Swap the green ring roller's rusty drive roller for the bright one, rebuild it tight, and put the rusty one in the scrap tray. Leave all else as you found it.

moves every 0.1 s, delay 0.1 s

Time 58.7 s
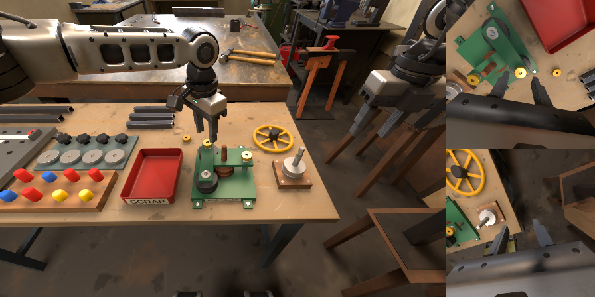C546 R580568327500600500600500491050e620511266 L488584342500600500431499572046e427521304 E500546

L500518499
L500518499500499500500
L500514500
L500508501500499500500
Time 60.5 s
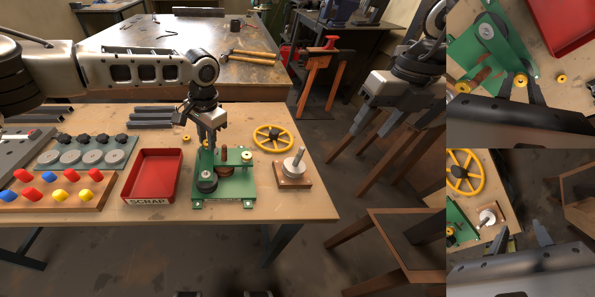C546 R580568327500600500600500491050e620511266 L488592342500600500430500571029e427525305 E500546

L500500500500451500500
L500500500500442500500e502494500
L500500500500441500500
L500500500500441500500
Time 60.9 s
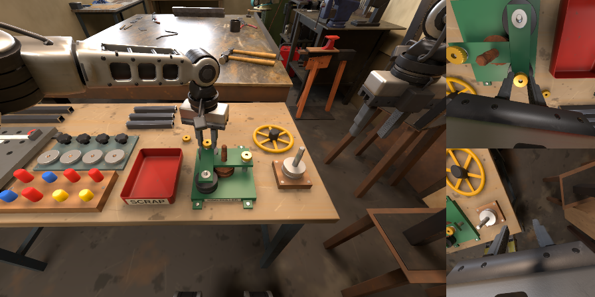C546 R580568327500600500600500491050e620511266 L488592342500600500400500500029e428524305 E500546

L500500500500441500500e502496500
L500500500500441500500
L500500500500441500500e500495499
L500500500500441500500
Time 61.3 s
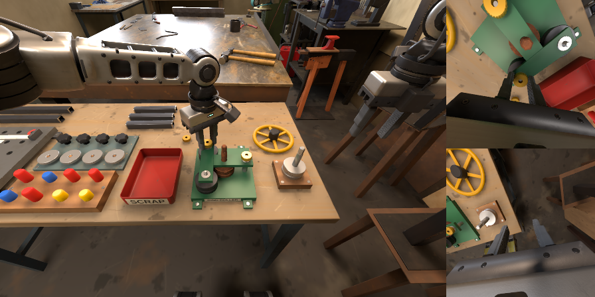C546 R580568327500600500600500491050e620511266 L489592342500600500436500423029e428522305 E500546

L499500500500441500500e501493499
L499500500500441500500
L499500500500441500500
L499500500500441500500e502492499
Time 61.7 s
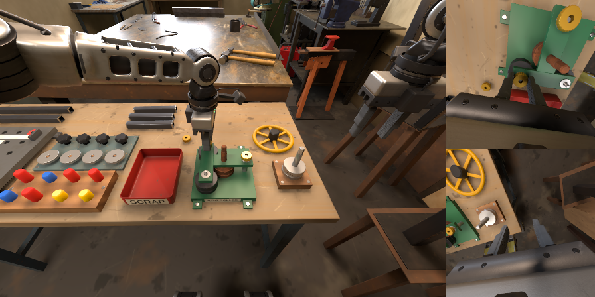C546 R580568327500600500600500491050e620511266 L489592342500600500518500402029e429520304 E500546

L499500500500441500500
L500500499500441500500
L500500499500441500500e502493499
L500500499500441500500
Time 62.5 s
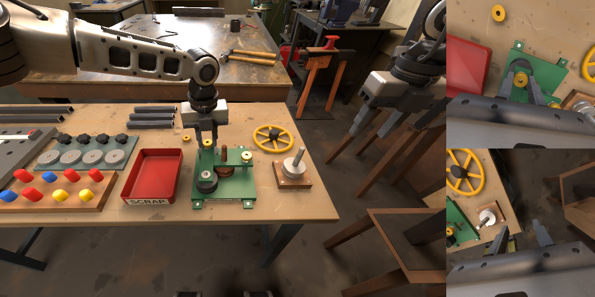C546 R580568327500600500600500491050e620511266 L488592342500600500594500535029e432513303 E500546

L500500499500441500500e506491499
L501500499499441500500
L501500499499441500500e507490498
L501500499500441500500
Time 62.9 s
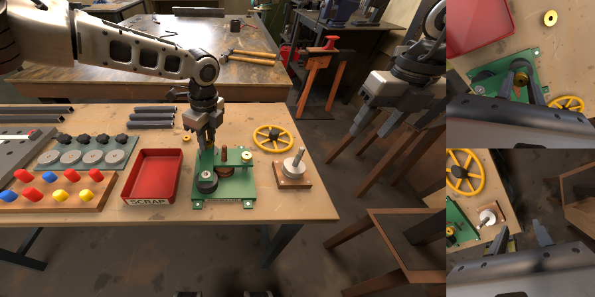C546 R580568327500600500600500491050e620511266 L488592342500600500532500595029e434510303 E500546

L501500499500449500510
L501500500500490500509e502499500
L500500501500534500500
L499500500500555500500e494508502
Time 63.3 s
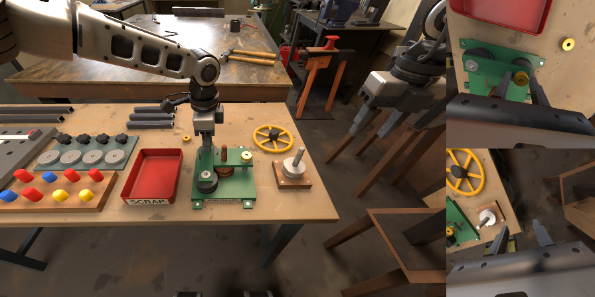C546 R580568327500600500600500491050e620511266 L489592342500600500516500599038e434509303 E500546

L499500500500558500500
L500500500500559500500
L500500501500559500500e496509502
L500500500500559500500
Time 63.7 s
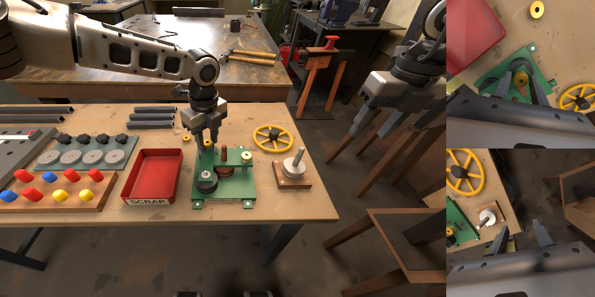C546 R580568327500600500600500491050e620511266 L488592342500600500586500552038e432513303 E500546

L500500500500559500500e496507501
L500500500500559500500
L500500500500559500500e497507501
L500500500500559500500
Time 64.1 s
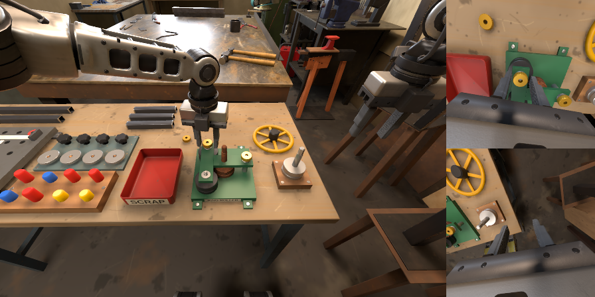C546 R580568327500600500600500491050e620511266 L488592342500600500594500467038e430517304 E500546

L500500500500559500500e497505500
L499500500500558500500
L500500500500559500500
L500500500500559500500e497505500
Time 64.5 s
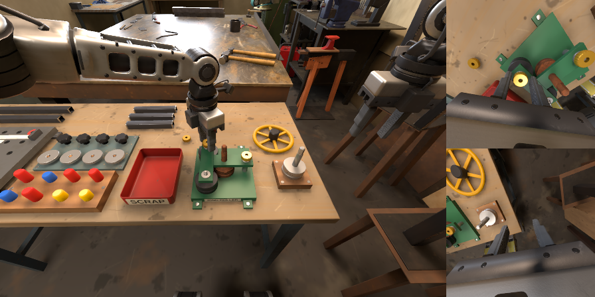C546 R580568327500600500600500491050e620511266 L488592342500600500535500406038e429520304 E500546

L500500500500559500500
L500500500500559500500e498504500
L500501500500559500500
L500500500500559500500e498505500
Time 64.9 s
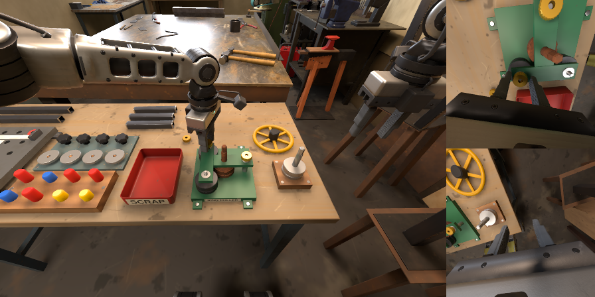C546 R580568327500600500600500491050e620511266 L488592342500600500450500413038e428522305 E500546

L500500500500559500500
L500500500500559500500e499503500
L500500500500558500500
L500500500500559499500e498503500
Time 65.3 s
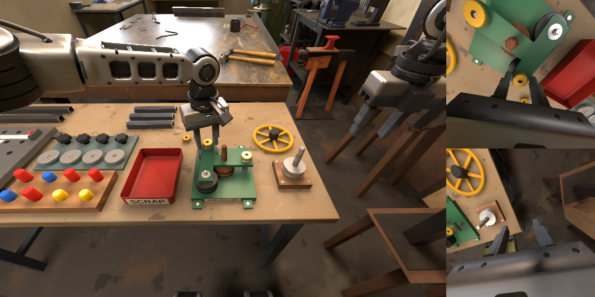C546 R580568327500600500600500491050e620511266 L488592342500600500402499482038e428523305 E500546

L500500500500559499500
L500500500500559500500
L500500500500555500500e500501500
L500500500500534500500
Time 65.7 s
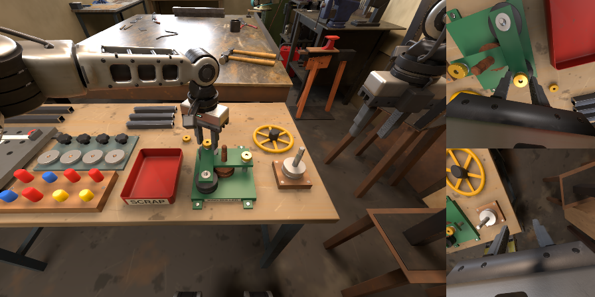C546 R580568327500600500600500491050e620511266 L488592342500600500422500563038e427525305 E500546

L500500500500513500500
hold
hold
L500500500500474500478
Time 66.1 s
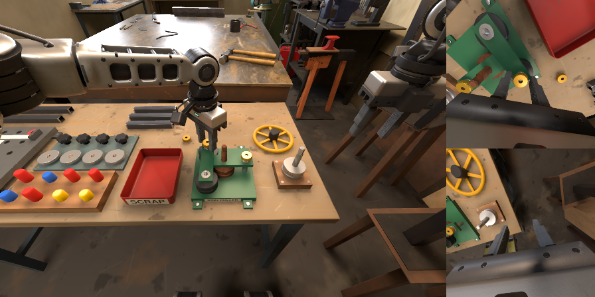C546 R580568327500600500600500491050e620511266 L488592342500600500430500571038e427525305 E500546

L500500500500449500500
L500500500500440500500e501496500
L500500500500440500500
L500500500500440500500e502494500
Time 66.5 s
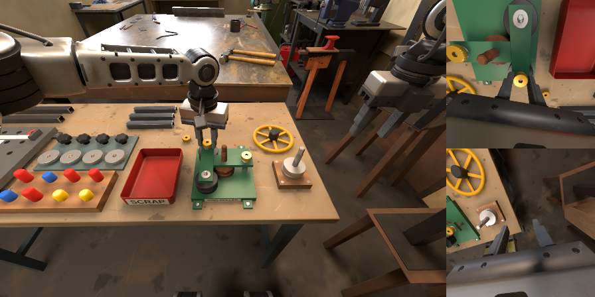C546 R580568327500600500600500491050e620511266 L488592342500600500400500498029e427524305 E500546

L500500500500440500500
L500500500500440500500
L500500500500439500500e502495500
L500500500500439500500
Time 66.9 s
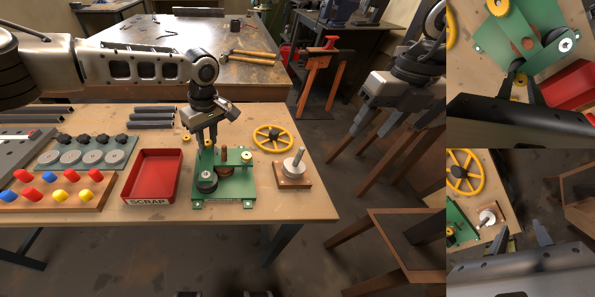C546 R580568327500600500600500491050e620511266 L489592342500600500439500421029e428522305 E500546

L499500500500440500500e503493500
L499500500499440500500
L499500500499439500500
L499500500499439500500e502493499
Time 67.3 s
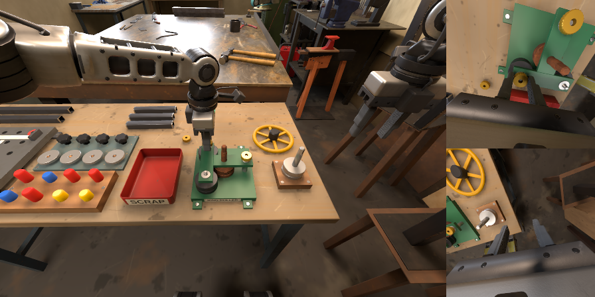C546 R580568327500600500600500491050e620511266 L489592342500600500524500403029e429520304 E500546

L499500499499440500500
L499500499499440500500
L500500499499439500500e503493499
L500500499499439500500
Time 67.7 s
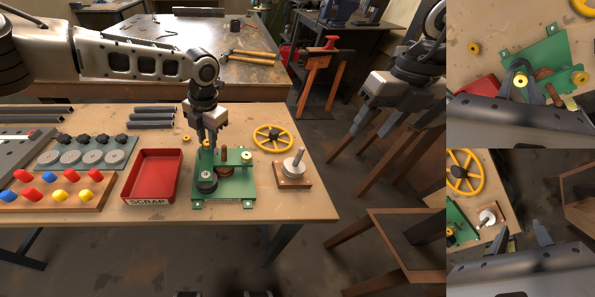C546 R580568327500600500600500491050e620511266 L489592342500600501591500458029e430517304 E500546

L500500499499440500500e503491498
L500500499499440500500
L500500499499440499500e504490498
L500500499500440499500
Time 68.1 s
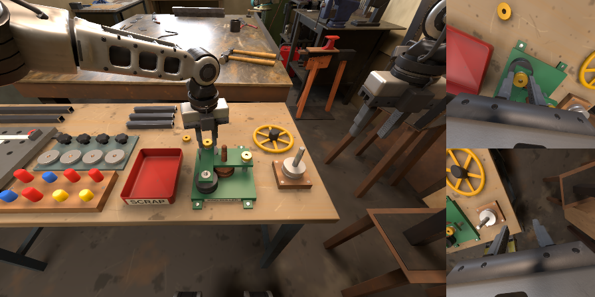C546 R580568327500600500600500491050e620511266 L488592342500600500590500544029e432513303 E500546

L500500499500439500500
L501500499500439500500e505492498
L501500499500448500510
L501500499500490500509
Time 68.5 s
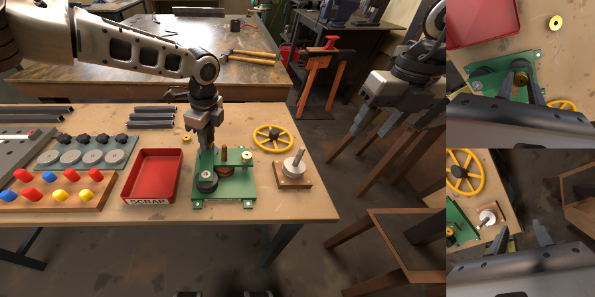C546 R580568327500600500600500491050e620511266 L488592342500600500525500597039e434509303 E500546

L500500500500534500500e497504501
L499500501500556500500
L500499501500560500500e494508501
L500500500500560500500
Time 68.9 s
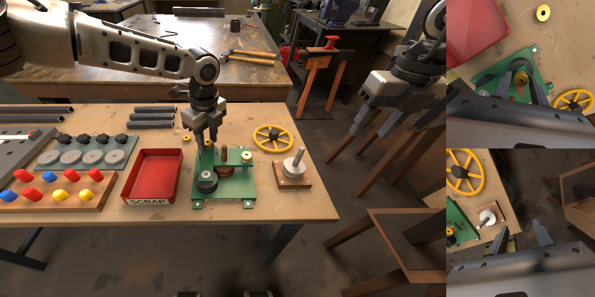C546 R580568327500600500600500491050e620511266 L488592342500600500580500561038e432513303 E500546

L500500500500561500500e495508501
L500501500500561500500
L500500500500560500500e497507501
L500500500500560500500
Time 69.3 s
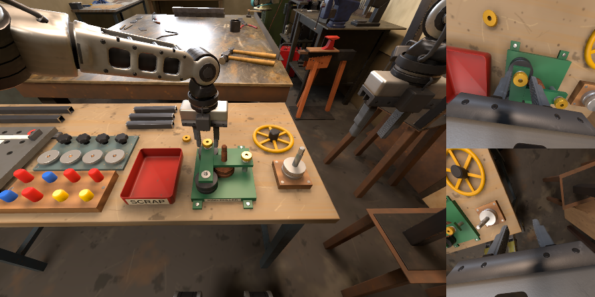C546 R580568327500600500600500491050e620511266 L488592342500600500597500475038e430516304 E500546

L500500500500560500500e497507501
L500500500500560500500
L500500500500560500500e499505501
L500500500500560500500
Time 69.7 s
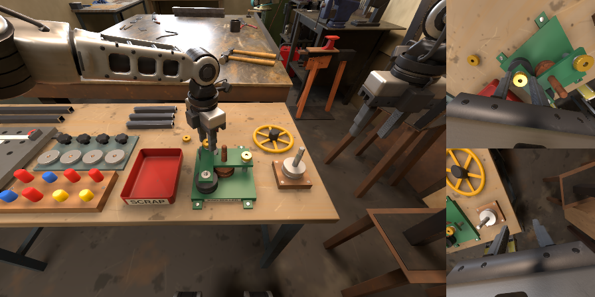C546 R580568327500600500600500491050e620511266 L489592342500600500541500409038e429519304 E500546

L500500500500561500500e498504500
L499501500500561500500
L500500501500560500500
L500500500500560500500e498504500
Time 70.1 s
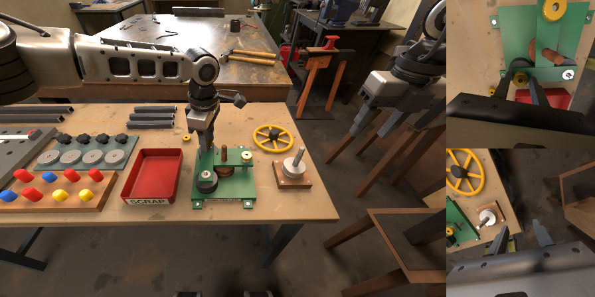C546 R580568327500600500600500491050e620511266 L488592342500600500454500411038e428522305 E500546

L500500500500560500500
L500500500500560500500e499503500
L500500500500560500500
L500500500500561500500e499503500
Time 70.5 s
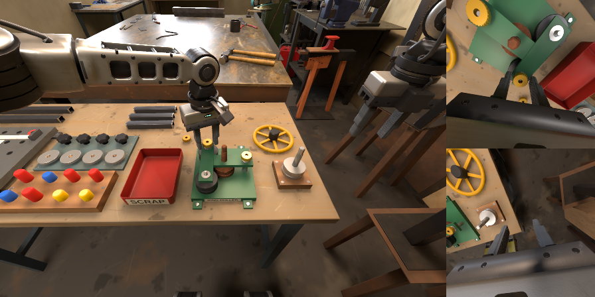C546 R580568327500600500600500491050e620511266 L488592342500600500402500480038e428524305 E500546

L500500500500561500500
L500500500500560499500
L500500500500552499478e498503500
L500500500500511500500
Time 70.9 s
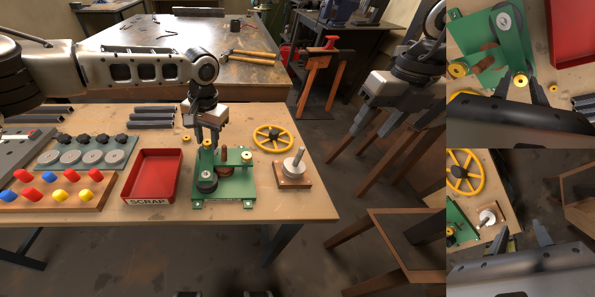C546 R580568327500600500600500491050e620511266 L488592342500600500420500561028e427526305 E500546

L500500500500466501500
L500500500500444500500e501496500
L500500500500440500500
L500500500500439501500e503494500
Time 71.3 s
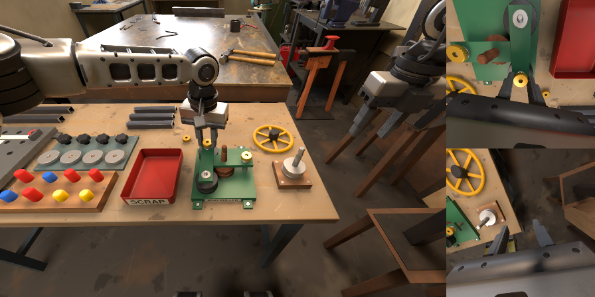C546 R580568327500600500600500491050e620511267 L488592342500600500400500499028e427524305 E500546

L500500500500439500500
L500500500500440500500e502495500
L500500500500440500500
L500500500500439500500e503494500
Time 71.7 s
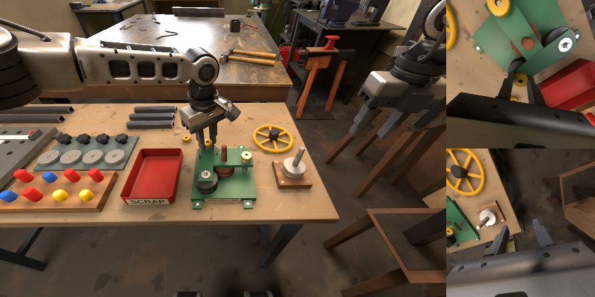C546 R580568327500600500600500491050e620511266 L489592342500600500439500421028e428522305 E500546

L500500500499439500500
L500500500499440500500e503495500
L500500500499440500500
L500500500499439500500e502493499
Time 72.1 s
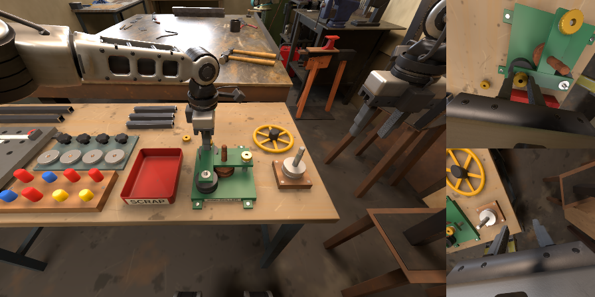C546 R580568327500600500600500491050e620511266 L489592342500600500523500403028e429520304 E500546

L500500500500439500500
L500500499500440500500e502493499
L500500499499440500500
L500500499499440500500e503493499
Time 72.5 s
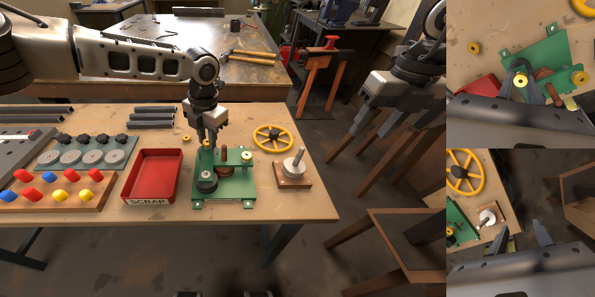C546 R580568327500600500600500491050e620511266 L488592342500600500591500458028e430517304 E500546

L500500499500440500500
L500500499500440500500e503490498
L500500499500439500500
L500500499500439500500
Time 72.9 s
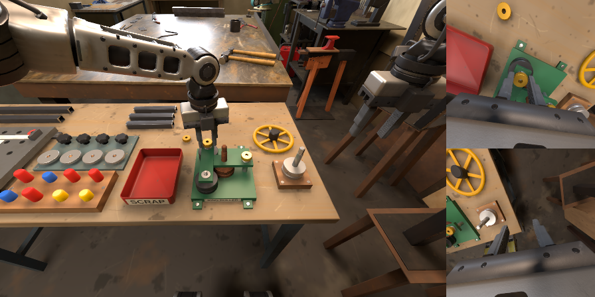C546 R580568327500600500600500491050e620511266 L488592342500600500589500545028e432513303 E500546

L500500499500440500500e505490498
L500500499500440500500
L501500499500444500500
L501500500500464500500e504493498
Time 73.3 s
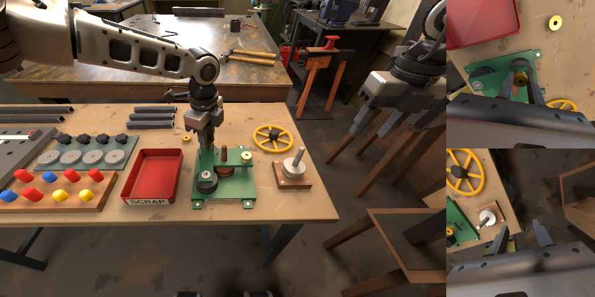C546 R580568327500600500600500491050e620511266 L488592342500600500523500597027e434510303 E500546

hold
hold
L501500500500500499500
hold
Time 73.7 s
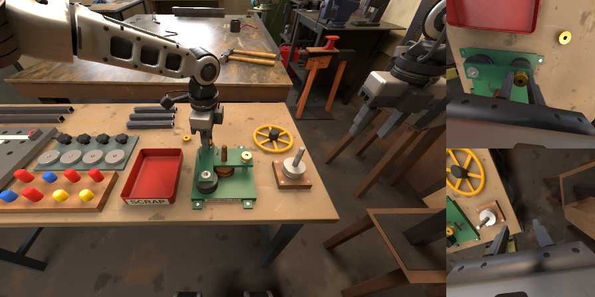C546 R580568327500600500600500491050e620511266 L488592342500600500512500599027e434509303 E500546

L501500500500504500510
L500500500500525500500
L500500500500548500500e495507501
L499500500500558500500
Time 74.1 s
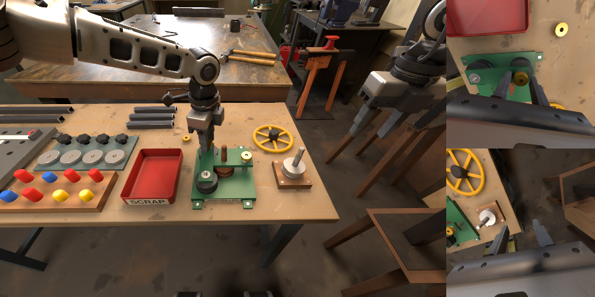C546 R580568327500600500600500491050e620511266 L488592342500600500546500589037e433511303 E500546

L500499500500560500500
L500500500500560500500e494508501
L500500500500560500500
L500500500500560500500e497507501
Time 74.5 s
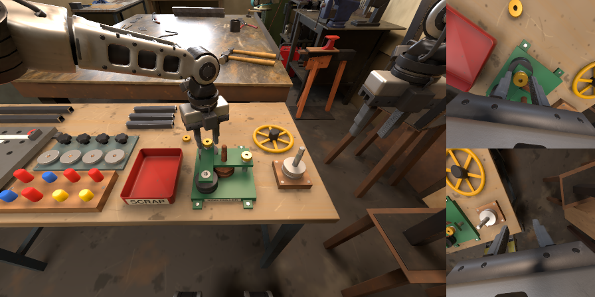C546 R580568327500600500600500491050e620511266 L489592342500600500598500520037e431515304 E500546

L499501500500560500500
L499501500500560500500e497507501
L500500500500561500500
L500499500500561500500e498506501
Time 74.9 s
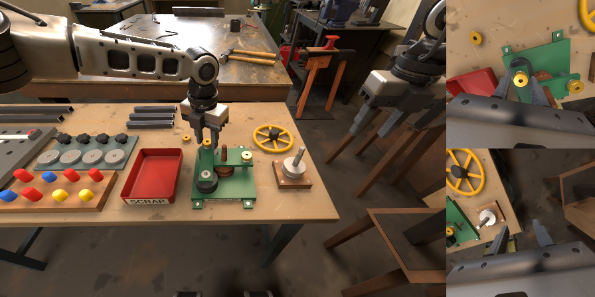C546 R580568327500600500600500491050e620511266 L488591342500600500577500436037e429518304 E500546

L500500500500560500500
L500500500500560500500e499506501
L500500500500560500500
L500500500500560500500e498504500
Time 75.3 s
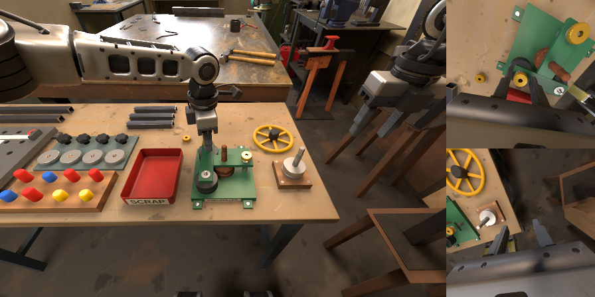C546 R580568327500600500600500491050e620511266 L488591342500600500498500400037e428521304 E500546

L500500500500560500500
L500500500500561500500e498505500
L500501500500561500500
L500500500500560500500e499503500
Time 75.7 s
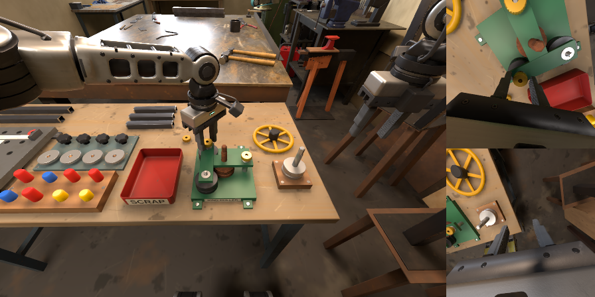C546 R580568327500600500600500491050e620511266 L488592342499600500420499440037e428523305 E500546

L500500500500560499500
L500500500500560499500e499501500
L500501500500560500500
L501500500501561500500
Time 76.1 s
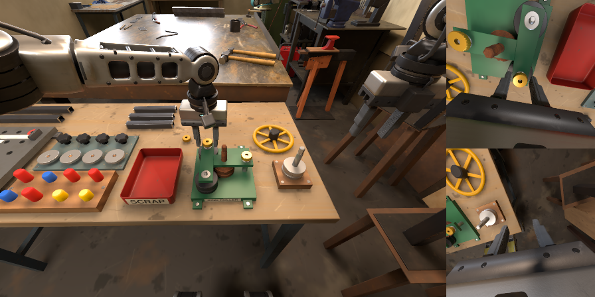C546 R580568327500600500600500491050e620511266 L488591342500600500403500524037e428524305 E500546

L500500500500553500478
L499499501500511500500e500499500
L500500500500465500500
L500500500500443500500e502493500
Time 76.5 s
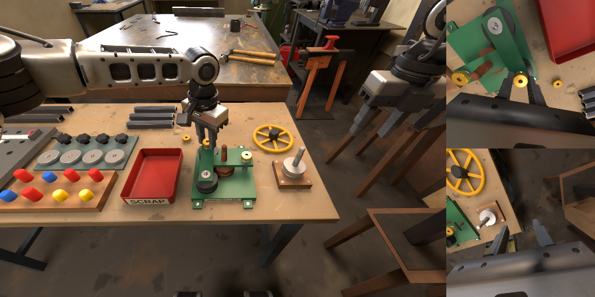C546 R580568327500600500600500491050e620511266 L488592342500600500409500542029e427525305 E500546

L500500500500440500500
L500500500500440500500
L500500500500439500500e502495500
L500500500500439500500
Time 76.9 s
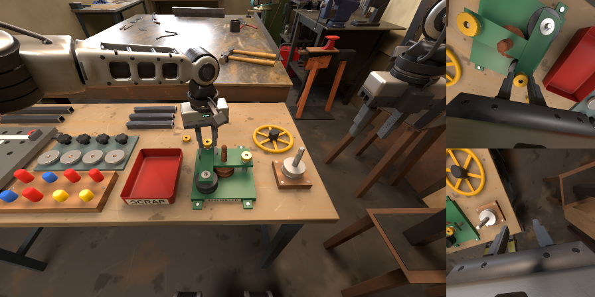C546 R580568327500600500600500491050e620511266 L489592342500600500411500455029e428523305 E500546

L500500500500440500500
L499500500500440500500e502495500
L499500500500439500500
L499500500500439500500
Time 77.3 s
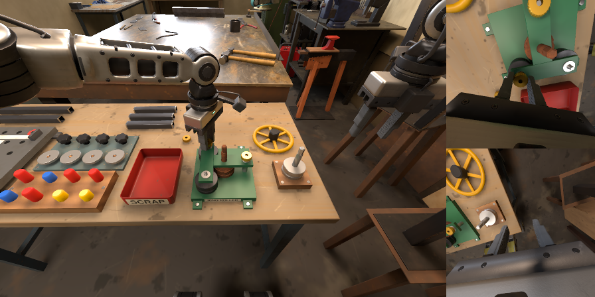C546 R580568327500600500600500491050e620511266 L489592342500600500479500402029e428521304 E500546

L499500500500440500500e502492499
L499500500500440500500
L499500500500439500500
L499500499499439500500e502493499
